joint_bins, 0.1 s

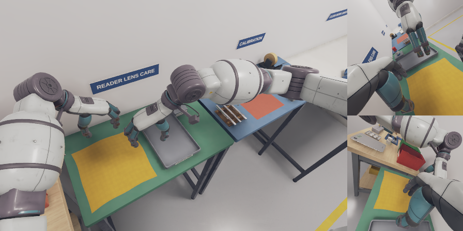R joints 68 24 -74 111 -123 66 -168, 533 159 1003, 0 -2 -100, 37 93 -2, 76, tips 21 10 153, 34 106 155, 9 106 155. L joints 50 45 -35 86 90 -85 -63, 671 283 983, 0 -1 -100, -6 100 -1, 76, tips 21 -10 153, 34 -106 155, 9 -106 155. Torso joints 563. Base. Camera 190 332 1586, 51 -40 -76, -53 -84 8

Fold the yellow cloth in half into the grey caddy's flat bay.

136 123 115 121 136 117 123 163 128 128 128 128 128 128 128 128 128 126 129 128 127 128 129 126 164 128 128 128 128 128 128 128 128 128 128 128 128 128
